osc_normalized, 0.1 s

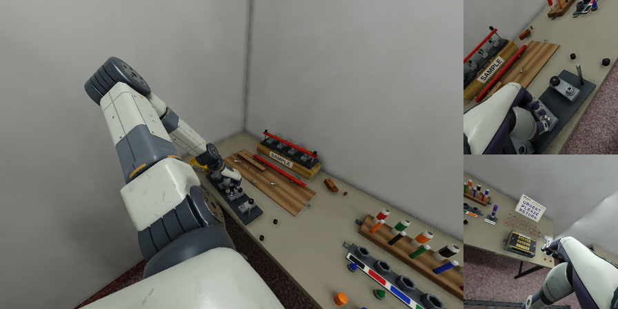R 338 -498 433, 0 0 -100, 100 0 0, 96, tips 15 -12 123, 21 106 124, 4 106 125, -13 107 122, -28 104 102. L 270 507 62, -9 -9 -99, -99 13 8, 1, tips 15 -35 124, 16 -57 126, 7 -45 63, -10 -43 56, -22 -42 51. Base. Head 67 36. Camera 86 80 608, 32 74 -59, 92 -40 0

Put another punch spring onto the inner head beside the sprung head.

[0.000, 0.000, 0.000, 0.000, 0.000, 0.000, -1.00, 0.000, 0.000, 0.000, 0.000, 0.000, 0.000, 0.000, 0.000, 0.000, 0.000, 0.000, 0.000, 0.000, 0.000, 0.000, 0.004, 0.006, -0.011, 0.000, 0.000, 0.000, 0.99, 0.000, 0.000, 0.000, 0.000, 0.000, 0.000, 0.000, 0.000, 0.000, 0.000, 0.000, 0.000, 0.000, 0.000, 0.000, 0.000, 0.000, 0.000, 0.000, 0.000]
